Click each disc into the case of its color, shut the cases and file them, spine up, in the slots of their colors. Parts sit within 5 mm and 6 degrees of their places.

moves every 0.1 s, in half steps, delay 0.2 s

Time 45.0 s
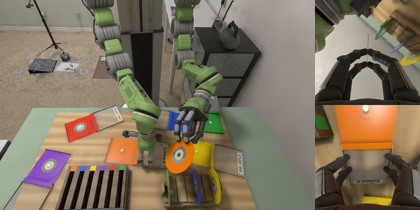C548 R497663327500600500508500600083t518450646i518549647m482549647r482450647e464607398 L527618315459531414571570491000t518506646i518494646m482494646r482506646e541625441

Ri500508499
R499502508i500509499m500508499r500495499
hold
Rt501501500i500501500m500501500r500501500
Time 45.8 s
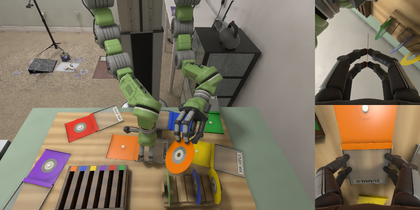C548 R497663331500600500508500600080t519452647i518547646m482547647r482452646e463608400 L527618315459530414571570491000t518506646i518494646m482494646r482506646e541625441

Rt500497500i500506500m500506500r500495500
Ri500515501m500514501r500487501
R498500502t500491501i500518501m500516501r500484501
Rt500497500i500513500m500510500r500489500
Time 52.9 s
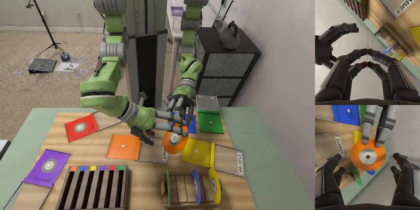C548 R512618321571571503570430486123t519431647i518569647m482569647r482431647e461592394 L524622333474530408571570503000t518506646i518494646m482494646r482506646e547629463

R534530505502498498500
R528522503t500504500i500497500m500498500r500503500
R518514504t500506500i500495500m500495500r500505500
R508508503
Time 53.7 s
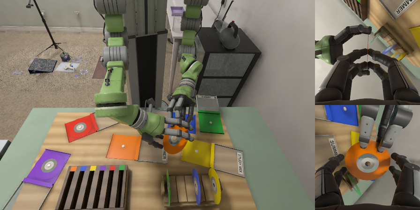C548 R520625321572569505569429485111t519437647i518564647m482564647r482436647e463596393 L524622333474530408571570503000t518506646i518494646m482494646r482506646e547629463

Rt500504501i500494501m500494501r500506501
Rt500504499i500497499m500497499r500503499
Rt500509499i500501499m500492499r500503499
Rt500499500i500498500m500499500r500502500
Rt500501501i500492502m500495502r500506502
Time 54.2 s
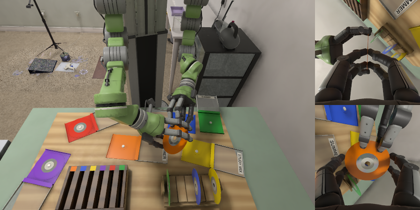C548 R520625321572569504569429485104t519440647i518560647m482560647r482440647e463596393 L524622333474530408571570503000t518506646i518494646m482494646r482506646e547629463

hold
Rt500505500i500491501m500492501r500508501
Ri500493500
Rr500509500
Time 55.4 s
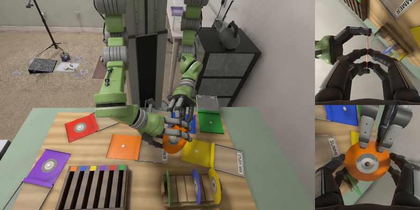C548 R520625321572569504569429485102t519441647i518559647m482558647r482442647e463596393 L524622333474530408571570503000t518507646i518492646m482492646r482507646e547629463

Lt500502500i500498500m500498500r500502500
Lt500506500i500494500m500495500r500506500
Lm500494500r500506500
Lt500504500r500505500
Li500498500r500503500
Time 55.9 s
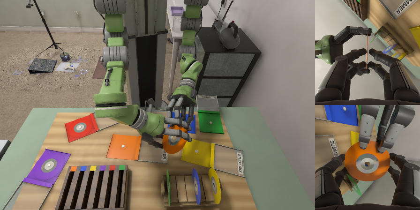C548 R520625321572569504569429485102t519441647i518559647m482558647r482442647e463596393 L524622333474530408571570503009t518513646i518488646m482488646r482512646e547629463

L500498504t500501500
L503494514i500499500
R496498504498498502500 L507490527
R469498505487486509500 L510486537
R441498508474474517500 L518486542
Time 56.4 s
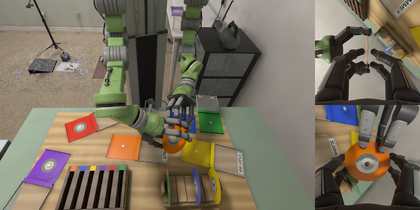C548 R520625321572569505569429485102t519441647i518559647m482558647r482442647e463596393 L524621335474530408571570503013t518515646i518486646m482485646r482515646e547629465

R427506511466462523500 L544492523505500490500
R424514514461454526500 L571500495508500479500
R426522517463450528500 L572510463514502463500
R430528517465450529500 L558518440521502450500
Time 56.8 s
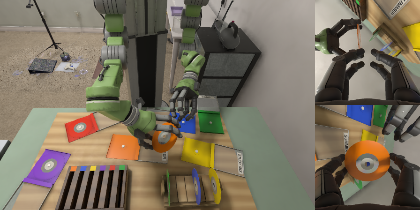C548 R507626323562579504577438515102t519441647i518559647m482558647r482442647e460596395 L531619340475533409574567504014t518515646i518485646m482485646r482515646e548629467

R436532518469448529500 L532522423526504444500
R438534520473446529500 L511528415528508444500
R439534522475444530500 L493536409529510447500
R441538522479442530500e500516520 L483544406529510451500
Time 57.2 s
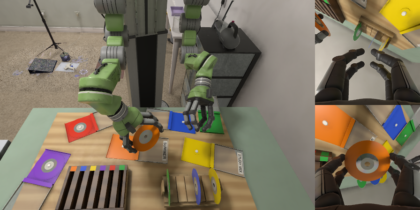C548 R493632325545589502576460552102t519441647i518559647m482558647r482442647e459598398 L541624329486550415591540509014t518515646i518485646m482485646r482515646e548625452

R446544521483442530500e502512522 L484542422524510462500
R450548519485442529500e502520522 L489536445517508476500e489476451
R456554520487440529500 L495524473
R460560518489442529500
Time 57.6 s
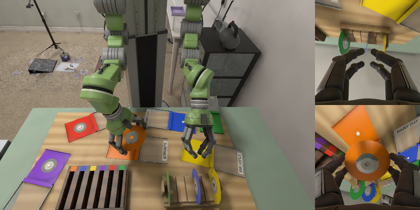C548 R479642330522598502548488587102t519441647i518559647m482558647r482442647e459604403 L540634308501570428600503505014t518515646i518485646m482485646r482515646e544615425

R472560515493452525500 L500498502
R483554510496464518500 L500500502500500500500
R493532505499482510500
R498512502500494504500 L500500502
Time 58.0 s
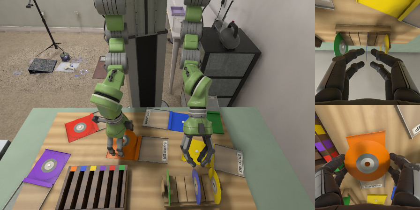C548 R470655333503600500512500599102t519441647i518559647m482558647r482442647e460614407 L539636306502571429600501504014t518515646i518485646m482485646r482515646e544614424

hold
hold
hold
hold
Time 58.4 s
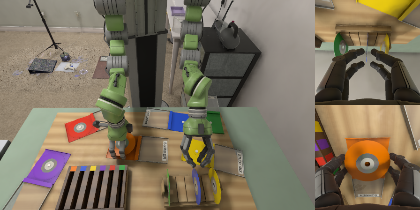C548 R470658333500600500507500600102t519441647i518559647m482558647r482442647e460615407 L539636306502571430600500504014t518515646i518485646m482485646r482515646e544614424

R502496502 L502498502
R504496502 L504498502
R504498502
hold
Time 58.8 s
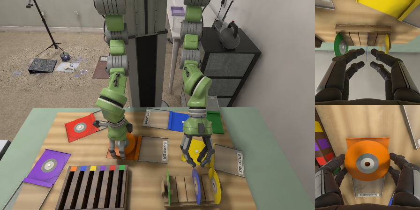C548 R470658333500600500507500600102t519441647i518559647m482558647r482442647e460615407 L539636306502571430600500504014t518515646i518485646m482485646r482515646e544614424

hold
R500512504 L499512490
R500526504 L498524478
R500528504 L498526476
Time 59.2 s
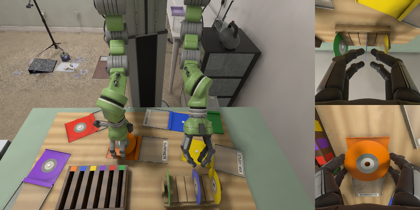C548 R470659333500600500507500600102t519441647i518559647m482558647r482442647e460615407 L539637305502571430600500504014t518515646i518485646m482485646r482515646e544614423

R500520502 L500520482498500498500
R502510502 L499512488
L501504494
hold
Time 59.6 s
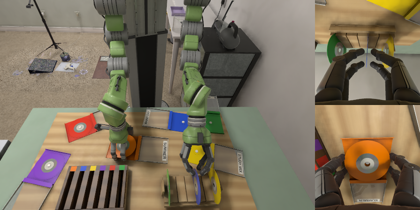C548 R470663333500600500507500600102t519441647i518559647m482558647r482442647e460617408 L539642301503571430600500504014t518515646i518485646m482485646r482515646e544613421

L502502502
Ri500494501m500496501r500506501 Lt500498500i500502500m500502500r500498500
Rt500501500i500498500m500499500r500502500 Lt500496500i500505500m500505500r500495500
Rt500499500i500501500m500501500r500499500 Lt500496500
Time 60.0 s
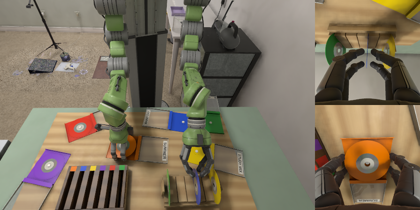C548 R470663333500600500507500600102t519441647i518559647m482558647r482441647e460617408 L539643300503571429600499504013t518514646i518485646m482485646r482514646e544613420

Rt500499500i500501500m500501500r500499500 Lt500496500i500505500m500505500r500495500
Rt500498500i500502500m500502500r500498500 Lt500496500i500505500m500505500r500495500
Rt500497500i500502500m500502500r500498500 Lt500496500i500505500m500505500r500495500
Rt500496500i500504500m500504500r500496500 Lt500496500i500505500m500505500r500495500
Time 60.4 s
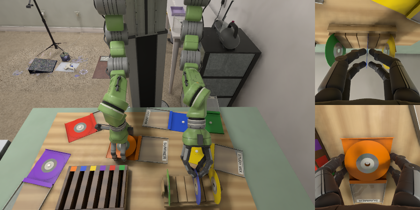C548 R470663333500600500507500600106t519439647i518561647m482560647r482440647e460617408 L539643300503571429600500504002t518509646i518491647m482491647r482509647e544613420

Lt500499500i500502499m500503499r500497499
Rm500501500 Lt500496497i500507496m500507496r500493496
R500498502m500501500 Lt500496497
Li500506497m500506497r500494497
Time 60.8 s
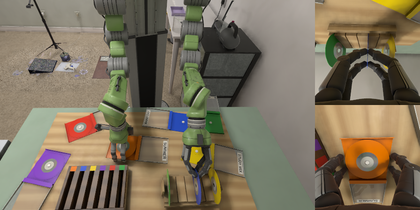C548 R470663333500600500507500600113t519435647i518564647m482564647r482436647e460618408 L539643300503571429600500504000t518507646i518493647m482493647r482507647e544613420

Lt500497499i500505498
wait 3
R502488502
R502478502t500504500i500497500m500498500r500503500 L500496502
R500480502t500509500i500492500m500492500r500508500 L500488502
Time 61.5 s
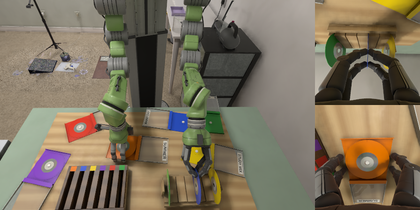C548 R470663333500600500507500600113t519435647i518564647m482564647r482436647e460617408 L539643300503571429600500504000t518507646i518494646m482493646r482507646e544613420

R502488502t500512500i500488500m500489500r500512500 L502480504
Rt500509500i500488500m500489500r500512500 L502468504
Rt500506500i500488500m500489500r500512500 L502460502
R500498502t500504500i500488500m500489500r500512500 L500456502
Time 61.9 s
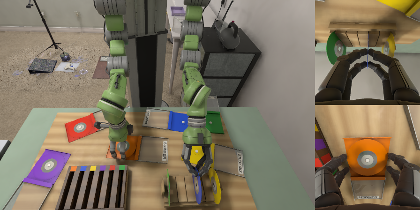C548 R470660333500600500507500600090t519447647i518553647m482554647r482447647e460616408 L539639300503571429600500504000t518507646i518494646m482493646r482507646e543612419

Rt500505500i500488500m500489500r500512500 L499456506
Rt500507500i500495500m500489500r500505500 L499450526
Rt500508500i500495500m500495500r500505500 L500450544
Rt500509500m500496500 L500468536
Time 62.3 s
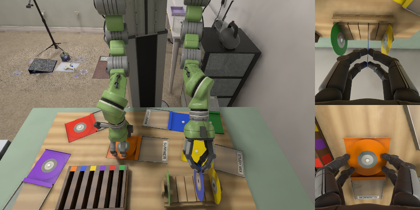C548 R470660333500600500507500600071t519453647i518540647m482541647r482460647e460616408 L539630302503571429600500504000t518507646i518494646m482493646r482507646e543610419

Rt500499500i500496500m500496500r500504500
Rt500502500i500491499m500491499r500509499
Rt500501500i500499500m500499500r500501500
Rt500506499i500496499m500496499r500504499 L500498502
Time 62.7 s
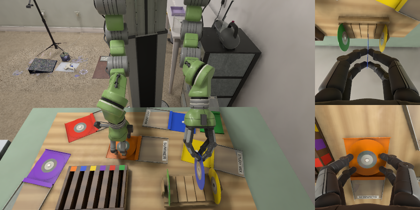C548 R470660333500600500507500600062t519458647i518535646m482535647r482465646e460616408 L539626306503571429600500504000t518507646i518494646m482493646r482507646e543610422

Rt500504500i500504500m500504500r500496500
Rm500503500
hold
R500500502500502500500 L503496508498498502500t500495498i500507497m500507497r500492497
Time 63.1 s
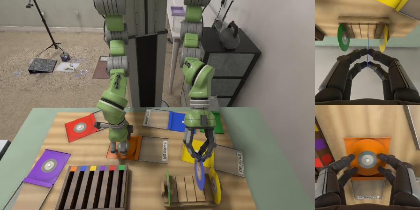C548 R470660333500600500507500600056t519463646i518536646m482535646r482464646e460616408 L539626306503571429600500504000t518507646i518494646m482493646r482507646e543610422

R502506502 L511484533493496509500t500491496i500512495m500512494r500487494
R502512504 L524474563488494519500t500490495i500514493m500515493r500484492
R502516504 L550476581481492530500i500514493
R502518504 L574484586476490540500
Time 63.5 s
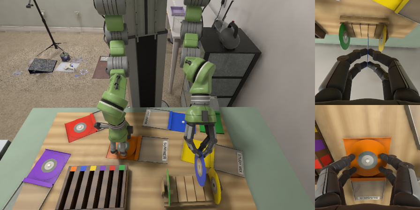C548 R470662333500600500508500600058t519463647i518537646m482536646r482463646e460616408 L541623312500567426600507506000t518506646i518494646m482494646r482506646e545614428

R502526504r500500501 L593494576475490548500i500514493
R502536504i500500501r500500501 L600504562475490552500
R502540504 L601512550474492556500
R500542504m500500502 L595516540476494554500
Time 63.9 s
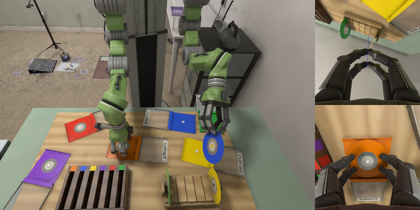C548 R470662333500600499508501600058t519464647i518538645m482537646r482463646e460617407 L559620329486551415591540509000t518506646i518494646m482494646r482506646e553623449

R500544504t499499500i500499502 L574514526481496544500
R500540504 L549512513486498535500
R499522506 L522508502492500519500
R499502506i500498502
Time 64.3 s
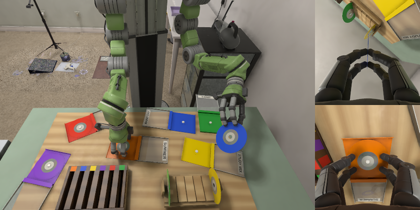C548 R470662333500600499508501600058t518464646i518538646m482538646r482464646e460617407 L574622336475531408572569504000t518506646i518494646m482494646r482506646e556627457

R500482504i500499502r500499502
R500464502m500501501
R502466504t501500500i500501500r500501500
Rm500500499r500501499
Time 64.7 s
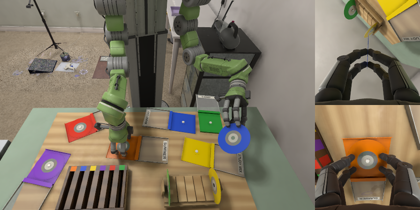C548 R470659333500600500508500600058t518463646i518536648m482537647r482462648e460615407 L575623335474529408570571503000t518506646i518494646m482494646r482506646e556627457

Ri500501499
Ri500500499
L500500500
hold
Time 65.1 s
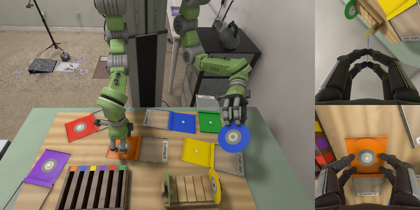C548 R470657333500600500508500600058t519463646i518537647m482537647r482463647e460614407 L575622335474529408570571503000t518506646i518494646m482494646r482506646e556627457

R498500502
L498500502
R498500502
hold
